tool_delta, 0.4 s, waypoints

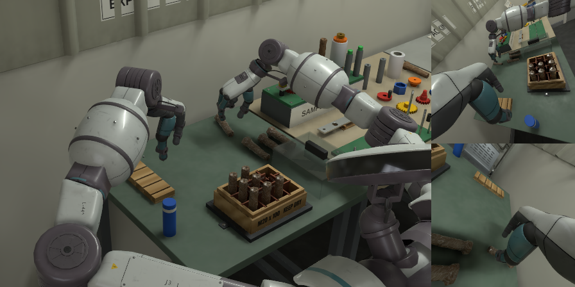R 88 1037 1761, -10 98 18, -94 -3 -35, 24, tips 21 27 153, 22 89 155, 8 54 92. L -87 872 1318, -1 100 0, -37 0 -93, 34, tips 21 -20 153, 21 -95 155, 9 -54 93. Base. Camera 1126, 2 55 84, 100 -3 0

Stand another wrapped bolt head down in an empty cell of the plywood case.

R489498529501495498501t500500500i500500500m500500500 L500500500500500500500t500500500i500501500m500500500 B500500500
